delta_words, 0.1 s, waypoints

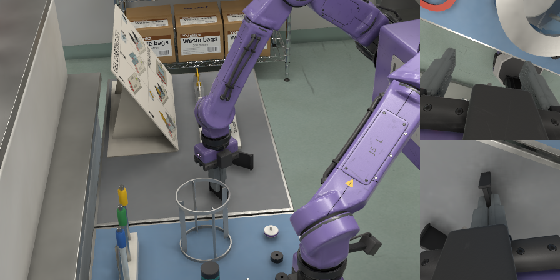R -21 1007 1284, 0 100 0, -85 0 -53, 5. L 131 820 684, 0 100 0, -30 0 95, 94. Base. Camera 1046, -2 56 83, 100 4 0

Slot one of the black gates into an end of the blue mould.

R up 6 tipaway 0 close 5 L right 0 B500500500
